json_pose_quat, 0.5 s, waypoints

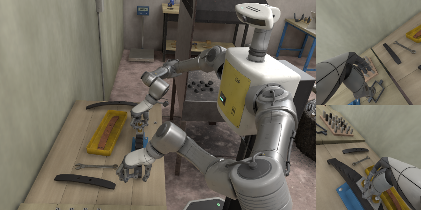R 470 -205 155, 0 0 -100, 98 20 0, 3, tips 17 37 122, 19 65 123, 7 48 69, -11 46 62. L 542 195 233, 0 0 -100, -98 18 0, 50, tips 13 -17 134, 26 -84 135, 7 -84 135, -11 -44 72. Base. Camera 624 850 939, -19 -83 -52, -98 19 5
{"right": {"position": [0.470, -0.205, 0.155], "rotation": [0.002, -0.633, -0.775, 0.000], "gripper": 0.003, "thumb": [0.017, 0.037, 0.122], "index": [0.019, 0.065, 0.123], "middle": [0.007, 0.048, 0.069], "ring": [-0.011, 0.046, 0.062]}, "left": {"position": [0.542, 0.195, 0.233], "rotation": [0.000, 0.641, -0.768, 0.000], "gripper": 0.050, "thumb": [0.013, -0.017, 0.134], "index": [0.026, -0.084, 0.135], "middle": [0.007, -0.084, 0.135], "ring": [-0.011, -0.044, 0.072]}, "base": [0.000, 0.000, 0.000]}

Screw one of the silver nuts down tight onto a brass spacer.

{"right": {"position": [0.471, -0.205, 0.151], "rotation": [0.002, -0.510, -0.860, 0.000], "gripper": 0.007, "thumb": [0.017, 0.035, 0.122], "index": [0.019, 0.068, 0.123], "middle": [0.007, 0.048, 0.070]}, "left": {"position": [0.542, 0.194, 0.233], "rotation": [0.002, 0.642, -0.767, -0.001], "middle": [0.007, -0.085, 0.135]}}
